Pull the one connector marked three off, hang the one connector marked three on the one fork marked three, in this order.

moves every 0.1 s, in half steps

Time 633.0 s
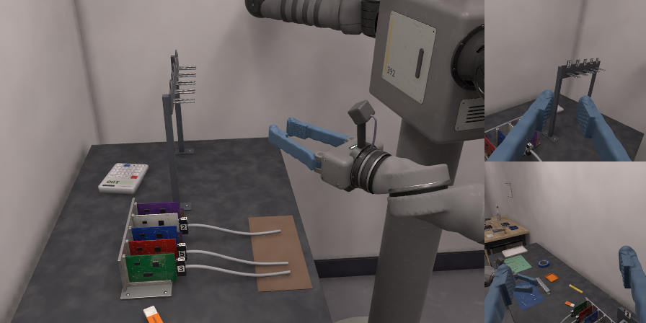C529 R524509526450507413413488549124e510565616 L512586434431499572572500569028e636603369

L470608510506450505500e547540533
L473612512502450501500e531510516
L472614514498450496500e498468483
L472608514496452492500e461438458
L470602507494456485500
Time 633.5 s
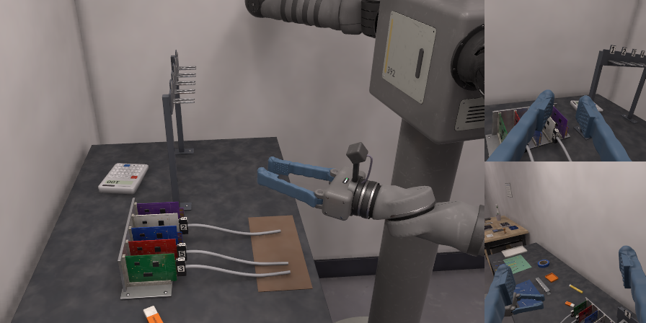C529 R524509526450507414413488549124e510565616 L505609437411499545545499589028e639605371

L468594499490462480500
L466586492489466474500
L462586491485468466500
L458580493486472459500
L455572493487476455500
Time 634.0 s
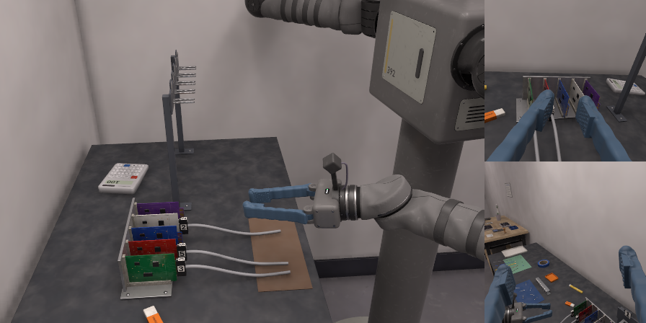C529 R524509526450507414413488549124e510565616 L497625436404519522523500597028e623601366

L453564492489480452500
L453556489490484450500
L451548488493486450500
L451540485493488450500
L452534486493490450500
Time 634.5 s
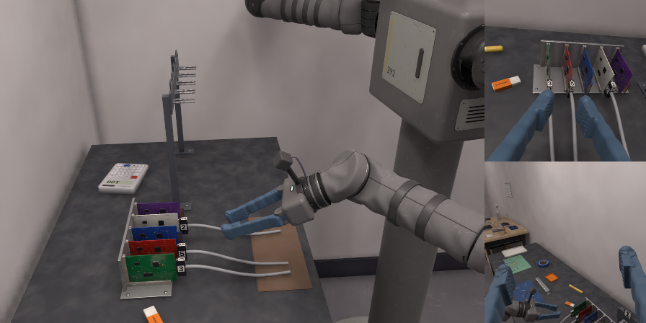C529 R524509526450507414414488549124e510565616 L487636433415551510512500599028e604603368

L454528485495492451500
L463522489496494459500
L473516492499496469500
L485508496499498482500
L492504497
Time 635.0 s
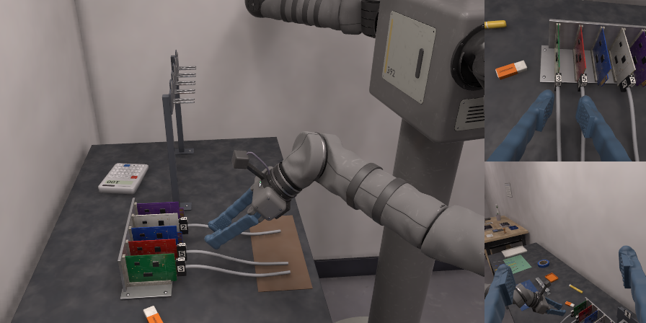C529 R524509526450507414413488549124e510565616 L481640431429570506508500600028e589602371

hold
hold
hold
L493504500500496497500
L484510498499492494500
L464524498499486492500
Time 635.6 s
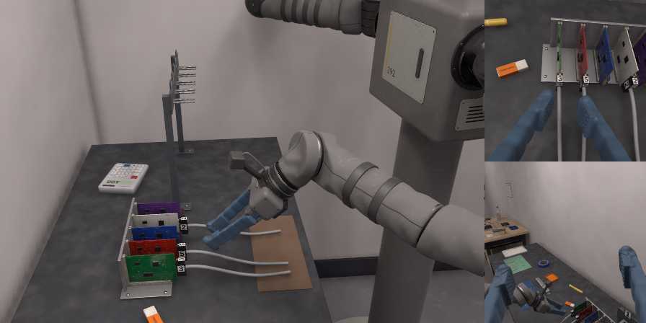C529 R524509526450507413413488549124e510565616 L480640431430571505507500600028e587602372

L450536497498480489500
L438548496500478487500
L436554494500480490500
L442556496
L451552495500492497500
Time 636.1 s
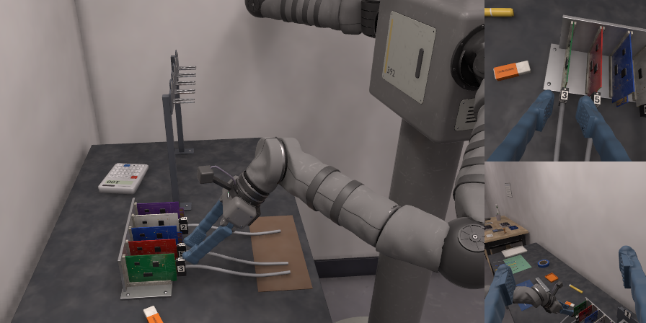C529 R524509526450507414413488549124e510565616 L468649430435576496494500600028e575607380

L460546497
L467536497
L478526499
L486516499
hold
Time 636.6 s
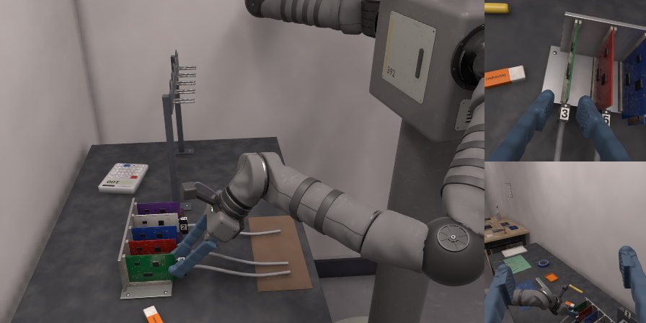C529 R524509526450507414413488549124e510565616 L462657430436577495492500600028e571610384

L497504500
L500502500
hold
hold
hold
L500500500500500500472
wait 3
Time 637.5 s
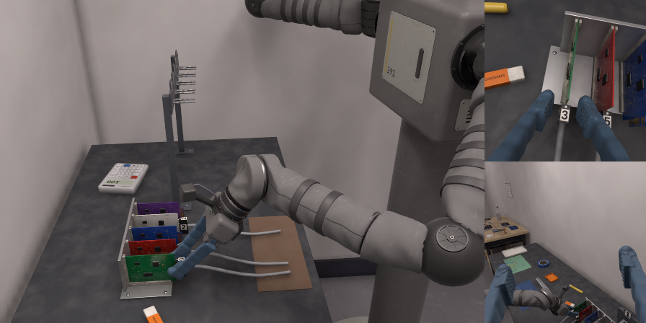C529 R524509526450507413413488549124e510565616 L462657430436577495492500600028e571610384

hold
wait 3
L502498501
L507498500
L513498502
L520498503
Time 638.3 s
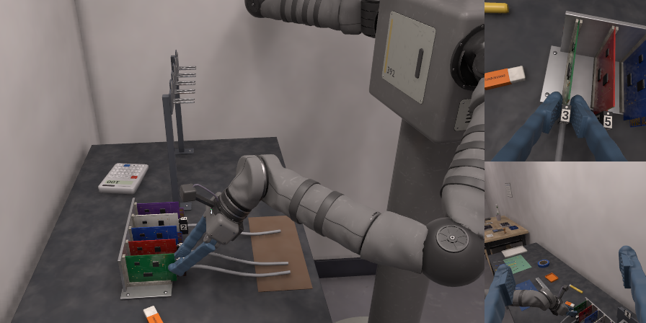C529 R524509526450507414413488549124e510565616 L462657429436576495492500600009e572610384

L530498503
L538498503
L535498504
L526502502
L517502501
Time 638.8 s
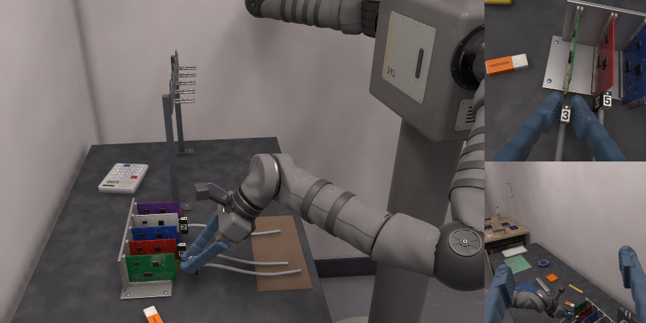C529 R524509526450507413413488549124e510565616 L467657430436576495492500600009e575610381

L510502500
hold
hold
hold
L503486502500502503500
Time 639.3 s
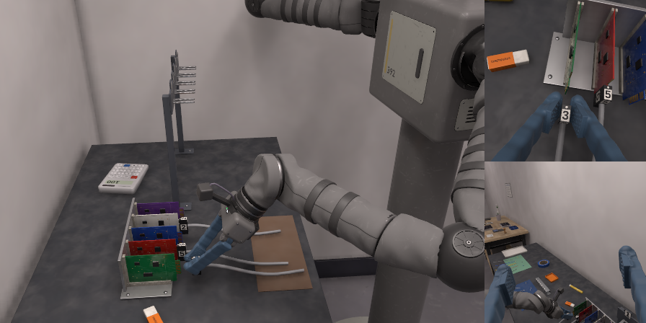C529 R524509526450507413413488549124e510565616 L469657430436577495492500600009e576610381

L505466506500506507500
L509432514501512516500e522488481
L513402525502516524500
L519382545505518534500
L522376560504520541500
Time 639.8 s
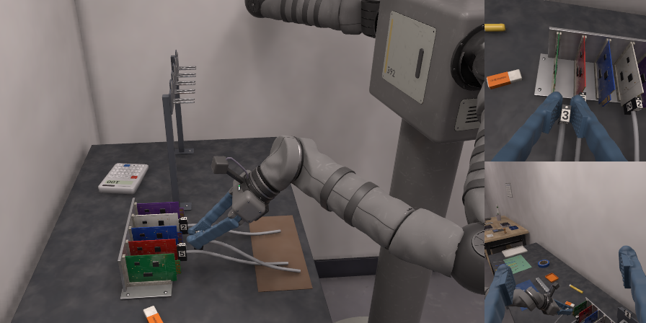C529 R524509526450507413413488549124e510565616 L472641435425566502501499600009e580608377

L525378579503518545500
L527384591504518548500
L527392603505514549500
L527400611505514549500
L526408618505512549500
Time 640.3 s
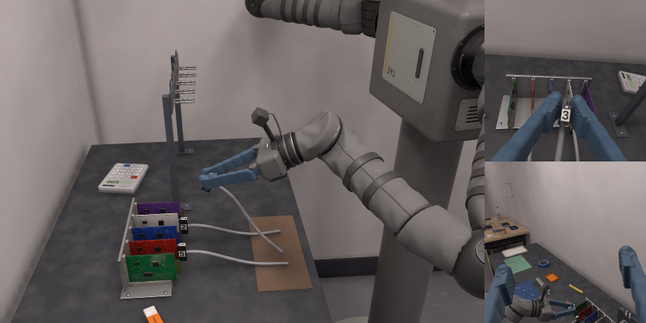C529 R524509526450507413413488549124e510565616 L477619454409539512513499599009e583611378

L527414623505510549500
L526422628508508549500
L524426631508506549500
L521434634509506547500
L519438637509504547500
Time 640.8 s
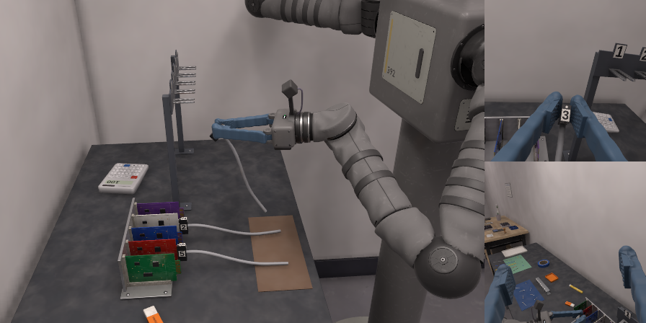C529 R524509526450507414413488549124e510565616 L481603480402506518518500598009e577627394

L516442638509504544500
L514446641510504543500
L508450642511504538500
L501454641512504537500
L491456641513506532500
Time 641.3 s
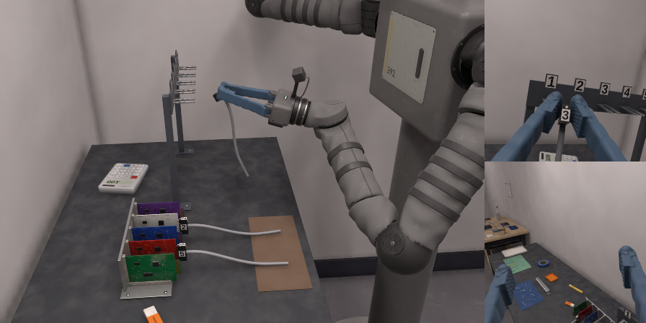C529 R524509526450507414413488549124e510565616 L483592509405477519520498598009e570638420

L479462640515506526500
L464466631517508518500
L452474619518510509500
L452482589516510502500
L460490560511508498500e468478549
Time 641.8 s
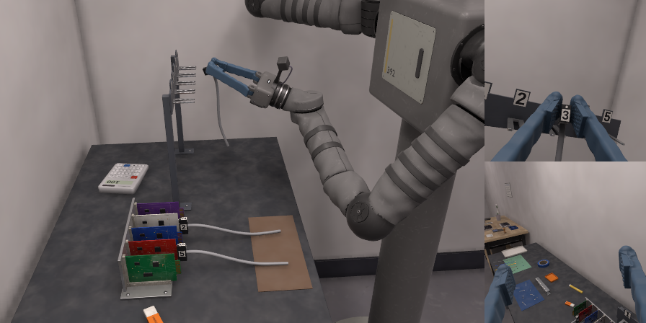C529 R524509526450507414414488549124e510565616 L475586533409465520526488596009e561638444

L475494529505506496500e477484520
L487498510
hold
L497500500
hold
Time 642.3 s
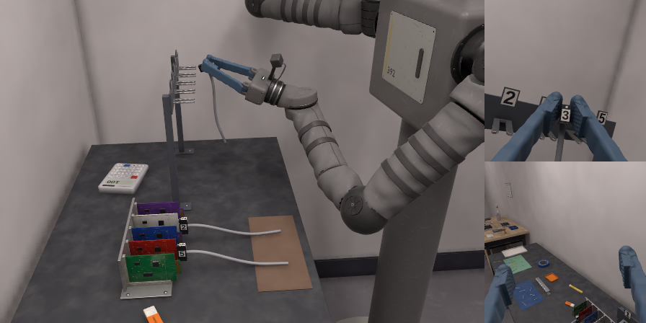C529 R524509526450507414413488549124e510565616 L472586536409466522528487595009e558636447

hold
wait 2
L497502500
L493504500
L486508502
L479510501
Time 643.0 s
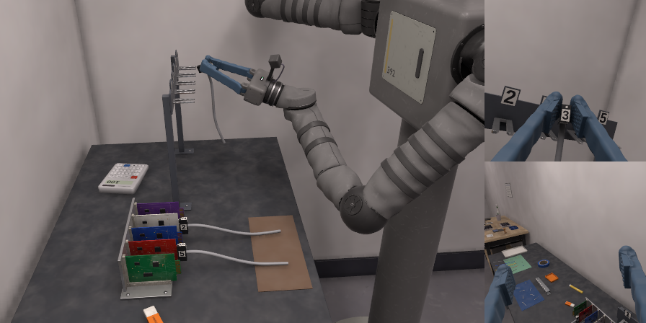C529 R524509526450507413413488549124e510565616 L471587536409466522528487595009e557636447

L475514503
L470514503
L469514501
L466512499
L461512498
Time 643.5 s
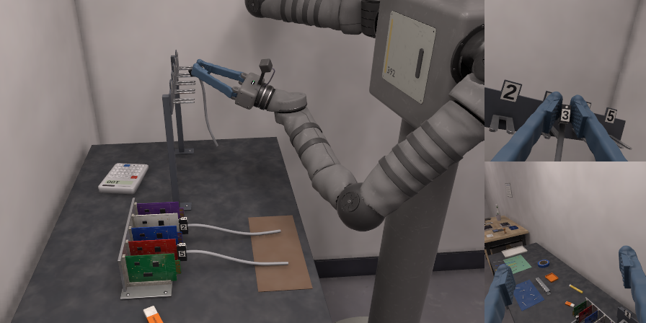C529 R524509526450507414413488549124e510565616 L466589536409465522528487595009e556634448

L460512497
L464512498
L472512497
L483510499
L491508498
